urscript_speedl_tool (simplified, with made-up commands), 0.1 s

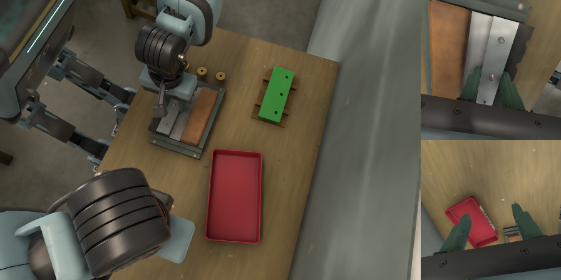R -78 463 19, 0 100 0, -94 0 34, 66. L -88 623 323, -1 100 0, -94 -1 33, 30. Base. Camera 663, 0 94 34, 100 0 0

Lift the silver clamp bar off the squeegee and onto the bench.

right: speedl(in_tool([0.000, 0.000, 0.000, 0.00, 0.00, 0.00]), a=5)
right: rq_move(101)
left: speedl(in_tool([0.001, 0.001, -0.020, 0.00, 0.00, 0.00]), a=5)
left: rq_move(255)
set_base([0.000, 0.000, 0.00])
